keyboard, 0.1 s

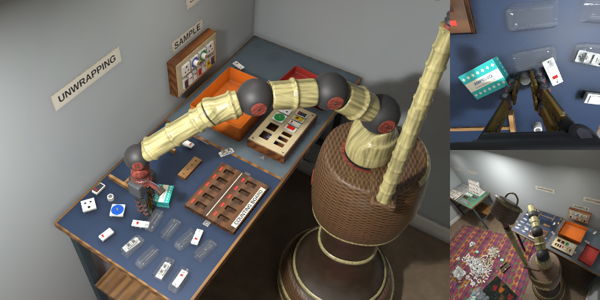R -272 1447 1006, 1 100 0, -56 0 -83, 22. Base. Camera 1474, 0 75 66, 100 0 0

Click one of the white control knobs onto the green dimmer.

> d1 r22 w1 e2 x22
